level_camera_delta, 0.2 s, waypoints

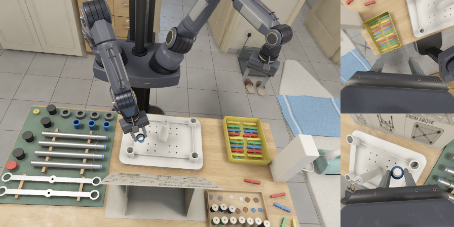R -17 915 566, 28 96 -10, -89 22 -39, 36. L 438 680 727, 0 100 0, -90 0 44, 66. Base. Camera 1061, 10 79 61, 99 -13 0

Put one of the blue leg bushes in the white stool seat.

R567500491495498507485 L500500500 B500500500
